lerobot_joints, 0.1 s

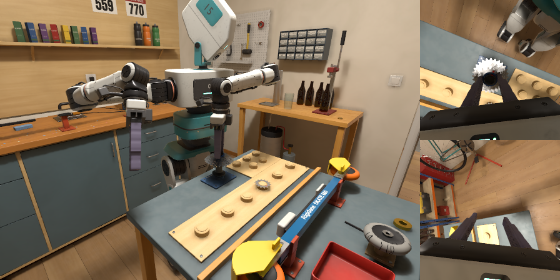R joints 89 83 -71 112 -108 91 -51, 475 -485 202, 43 -25 -87, -86 16 -48, 77. L joints 104 -10 -97 78 -74 84 -53, 382 -130 116, -1 -1 -100, -66 75 0, 42. Torso joints 362. Base. Camera 1025 -619 481, -77 53 -36, 57 82 0
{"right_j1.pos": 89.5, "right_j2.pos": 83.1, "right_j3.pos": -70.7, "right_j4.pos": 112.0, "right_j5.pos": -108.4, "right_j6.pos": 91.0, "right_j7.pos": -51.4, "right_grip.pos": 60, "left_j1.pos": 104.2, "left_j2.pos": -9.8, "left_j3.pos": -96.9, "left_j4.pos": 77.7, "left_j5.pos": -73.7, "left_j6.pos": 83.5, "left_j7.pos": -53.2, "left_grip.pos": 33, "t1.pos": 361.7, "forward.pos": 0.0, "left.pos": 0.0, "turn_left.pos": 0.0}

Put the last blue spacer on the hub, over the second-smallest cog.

{"right_j1.pos": 89.5, "right_j2.pos": 83.1, "right_j3.pos": -70.7, "right_j4.pos": 112.0, "right_j5.pos": -108.4, "right_j6.pos": 91.0, "right_j7.pos": -51.4, "right_grip.pos": 60, "left_j1.pos": 104.2, "left_j2.pos": -9.8, "left_j3.pos": -96.9, "left_j4.pos": 77.8, "left_j5.pos": -73.8, "left_j6.pos": 83.5, "left_j7.pos": -53.1, "left_grip.pos": 57, "t1.pos": 361.6, "forward.pos": 0.0, "left.pos": 0.0, "turn_left.pos": 0.0}
